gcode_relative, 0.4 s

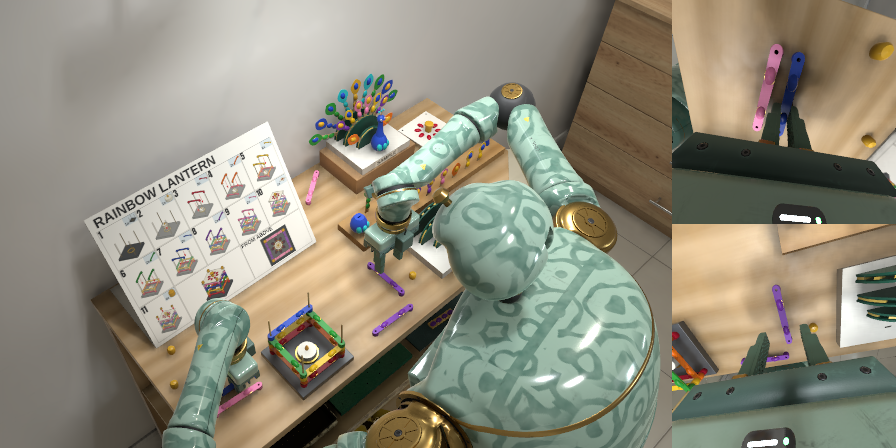R 419 -163 77, 0 0 -100, -15 -99 0, 44. L 494 219 15, 0 0 -100, 99 -15 0, 11. Base. Camera -29 555 1166, 42 -50 -76, -77 -64 0

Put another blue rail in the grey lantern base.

T2 G91 G1 X-11.6 Y-13.4 Z75.4 A0.0 B0.0 C0.0 S0.0
